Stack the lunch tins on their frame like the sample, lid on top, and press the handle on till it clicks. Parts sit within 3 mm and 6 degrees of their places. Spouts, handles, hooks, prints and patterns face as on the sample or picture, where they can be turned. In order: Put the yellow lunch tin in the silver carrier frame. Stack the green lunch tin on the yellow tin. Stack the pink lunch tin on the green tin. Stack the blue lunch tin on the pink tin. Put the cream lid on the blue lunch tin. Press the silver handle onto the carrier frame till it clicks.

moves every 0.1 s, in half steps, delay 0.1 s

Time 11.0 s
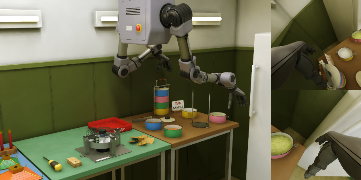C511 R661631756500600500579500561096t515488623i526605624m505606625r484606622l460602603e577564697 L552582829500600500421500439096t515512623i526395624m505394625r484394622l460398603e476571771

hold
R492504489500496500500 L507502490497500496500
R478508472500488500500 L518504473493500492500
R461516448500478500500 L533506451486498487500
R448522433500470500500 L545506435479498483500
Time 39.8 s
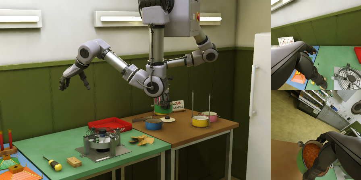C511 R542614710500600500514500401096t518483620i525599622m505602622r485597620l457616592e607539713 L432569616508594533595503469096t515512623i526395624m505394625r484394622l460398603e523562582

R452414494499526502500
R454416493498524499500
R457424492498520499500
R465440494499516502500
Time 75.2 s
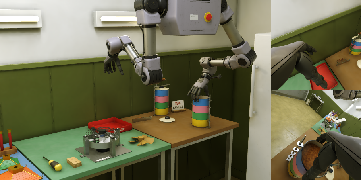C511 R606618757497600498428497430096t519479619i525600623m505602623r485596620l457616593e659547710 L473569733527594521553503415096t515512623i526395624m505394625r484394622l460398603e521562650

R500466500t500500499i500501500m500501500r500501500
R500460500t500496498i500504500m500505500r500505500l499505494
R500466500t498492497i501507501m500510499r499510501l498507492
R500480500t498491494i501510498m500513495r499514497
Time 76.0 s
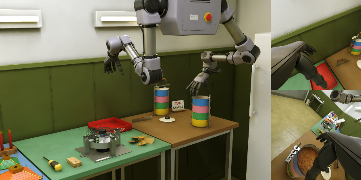C511 R606610757498600499428497430096t516468612i527616618m505618618r483617615l455624583e665542713 L473569733527594521553503415096t515512623i526395624m505394625r484394622l460398603e521562650

R491478505500502500500t499508506i499492505m500495504r501493504l502493508
R481462511500506500500t500512507i499488507m500492506r501490506l502491510
R455472529500518500500t500512506i499489505m500490506r501489504l502492508
R424496546500528500500t500508504i499489503m500489504r501489503l502492508
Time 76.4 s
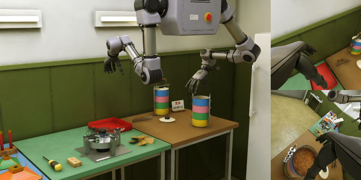C511 R603605759498600499426498433096t515477618i526609623m505612623r484610620l457616592e667541714 L473569733527594521553503415096t515512623i526395624m505394625r484394622l460398603e521562650

R405514554501532498500t500505502i499489502m500489502r501489501l502491507
R408522553501532498500t500503501i499491499m500489500r501490500l502490507
R407526555501534498500t500503501i500496498m500489500r501490500l502491506
R409526554501532498500t500505502m500489500r501490500l502492505
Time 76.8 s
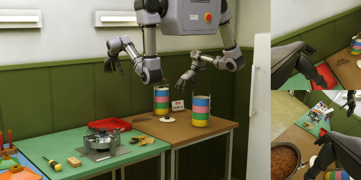C511 R583608771498600499412498453095t515485621i525592627m505598625r485595622l460605601e645554715 L473569733527594521553503415096t515512623i526395624m505394625r484394622l460398603e521562650

R409526554501532498500t500507503i500497499m500489500r501490500l502492504
R409530556503532499500t500509502i500495500m500490500r500495500l501494503
R416542550503530499500t500509501i499494500m500495500r500495500
R428558543501526498500t500509500i499495500m500497500
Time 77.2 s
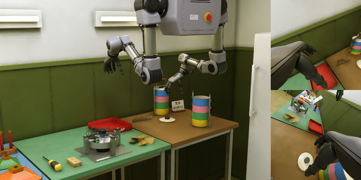C511 R563614783499600499403499476077t516494624i524588625m505585625r486585622l462596606e620560718 L473569733527594521553503415096t515512623i526395624m505394625r484394622l460398603e521561650

R450582529501518498500t499509500i500495500m500498500l500499501
R479598512503508499500t499509500l500499501
R496608503t500510500l501497501
R502604501t500505500l501494502
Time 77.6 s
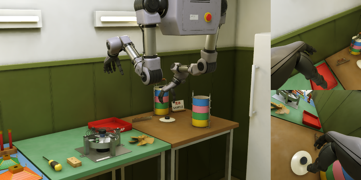C511 R554633788500600499401500487062t515505624i524582625m505582625r486583622l462594607e606559723 L473569733527594521553503415096t515512623i526395624m505394625r484394622l460398603e521561650

R504582500t500505500l502493502
R503556499t500505500i500497500m500499500l502491502
R503530499t500501500i500501500m500501500l501496501
Rt500501500i500501500m500501500l501497500
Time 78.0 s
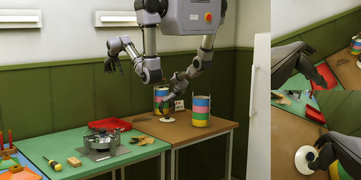C511 R554649788500600499401500487055t515512624i524581625m505582625r486582622l464585610e601556731 L473569733527594521553503415096t515512623i526395624m505394625r484394622l460398603e521562650

Rl500498500
hold
R500504500t500501500i500498500m500498500r500498500
R500516500t500505500i500495500m500495500r500495500l501496500
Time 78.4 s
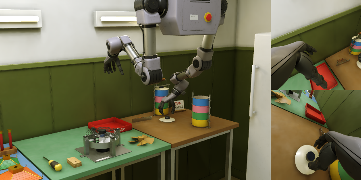C511 R554649788500600500401500487056t515511624i524582625m505583625r486582622l464583610e600556732 L473569733527594521553503415096t515512623i526395624m505394625r484394622l460398603e521562650

R500528500
R500532500t500505500i500496500m500495500r500496500l501496500
R500528500m500499500l501497500
R500516500t501510499i500495500m500497500
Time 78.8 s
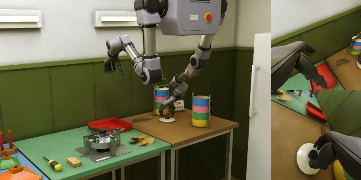C511 R554655788500600500401500487045t515517624i523577625m505577625r487577622l465578610e598554736 L473569733527594521553503415096t515512623i526395624m505394625r484394622l460398603e521562650

Rt500501500i500499500m500499500
hold
hold
Rt500501500i500498500m500498500r500498500l500499500
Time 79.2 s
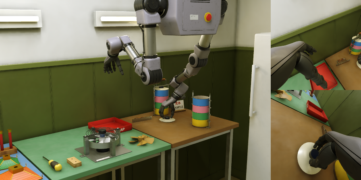C511 R554656788500600500401500487042t515519624i523575625m505576625r487577622l466577610e596552739 L473569733527594521553503415096t515512623i526395624m505394625r484394622l460398603e521562650

Rt500504500i500495500m500495500r500495500l501496500
hold
Rt500504500i500495500m500495500r500495500l501496500
Rt500504500i500495500m500495500r500495500l501496500
Ri500495500m500495500r500495500l501496500
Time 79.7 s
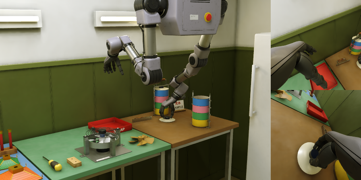C511 R554656788500600500401500487033t515522624i523570625m505571625r487571622l467573610e596553739 L473569733527594521553503415096t515512623i526395624m505394625r484394622l460398603e521562650

Rt500501500i500499500m500499500r501494500l501495500
Rt500506499i500498499l501495500
Rt501511498i500496499m500499499
Rt501512497m500497498
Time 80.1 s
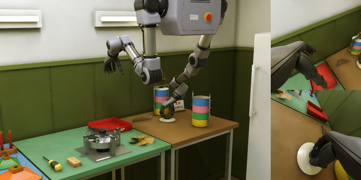C511 R554656788500600500401500487031t515522625i522568625m505569626r488565622l468567610e596553739 L473569733527594521553503415096t515512623i526395624m505394625r484394622l460398603e521562650

Rt501512497i499493498m500495498l500499500
Rr500498500l500498500
hold
Rt501511498m500495499r500499500
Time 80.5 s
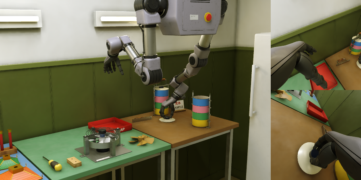C511 R554656788500600500401500487029t515525624i522568625m505569625r488563622l468564610e596553739 L473569733527594521553503415096t515512623i526395624m505394625r484394622l460398603e521562650

hold
R500496500
R500476500
R500450500
R500422500
